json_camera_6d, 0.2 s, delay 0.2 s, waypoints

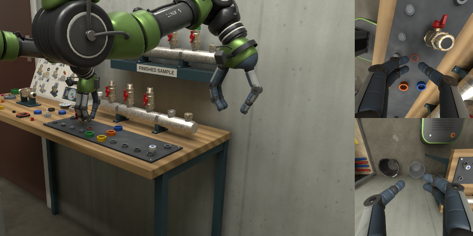R 129 -30 773, -4 96 27, -84 -18 51, 37, tips 0 -28 146, 12 27 147, -12 27 147. L -309 -8 1178, -4 96 28, 36 -25 90, 18, tips 0 17 145, 12 -19 146, -12 -17 147. Base. Camera 375, 3 -96 -28
{"right": {"position": [0.129, -0.030, 0.773], "rotation": [-0.544, 0.210, -0.813, -0.839, -0.180, 0.514], "gripper": 0.037, "thumb": [0.000, -0.028, 0.146], "index": [0.012, 0.027, 0.147], "middle": [-0.012, 0.027, 0.147]}, "left": {"position": [-0.309, -0.008, 1.178], "rotation": [-0.933, -0.134, 0.334, 0.358, -0.246, 0.901], "gripper": 0.018, "thumb": [0.000, 0.017, 0.145], "index": [0.012, -0.019, 0.146], "middle": [-0.012, -0.017, 0.147]}, "base": [0.000, 0.000, 0.000]}

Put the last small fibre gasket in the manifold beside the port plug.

{"right": {"position": [0.129, -0.030, 0.773], "rotation": [-0.544, 0.214, -0.811, -0.838, -0.183, 0.514], "gripper": 0.037, "thumb": [0.000, -0.028, 0.146], "index": [0.012, 0.027, 0.146], "middle": [-0.012, 0.027, 0.146]}, "left": {"position": [-0.309, 0.011, 1.184], "rotation": [-0.933, -0.134, 0.334, 0.358, -0.246, 0.901], "gripper": 0.006, "thumb": [0.000, 0.017, 0.145], "index": [0.012, -0.016, 0.146], "middle": [-0.012, -0.016, 0.146]}, "base": [0.000, 0.000, 0.000]}
